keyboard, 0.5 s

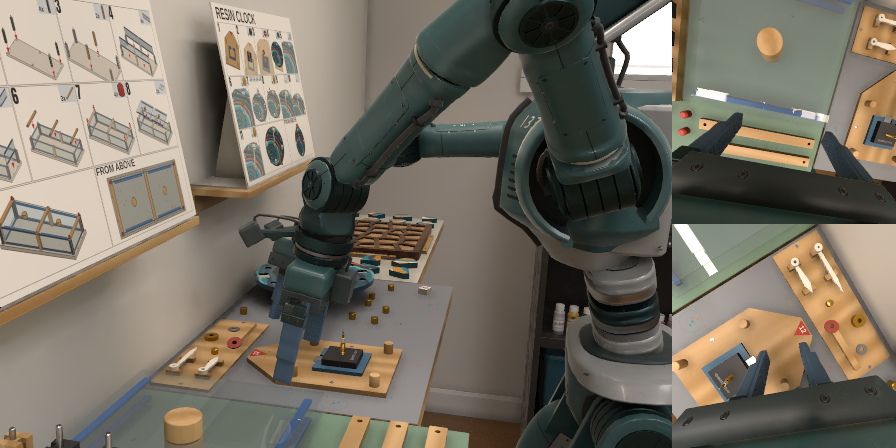R -68 408 1095, -27 95 -18, -83 -13 55, 42. L -36 341 801, -19 98 6, 24 -1 97, 110. Base. Camera 482, 1 22 97, 100 -2 0

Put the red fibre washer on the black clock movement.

R> a83 f30 w28 k3 e6 j5 x6
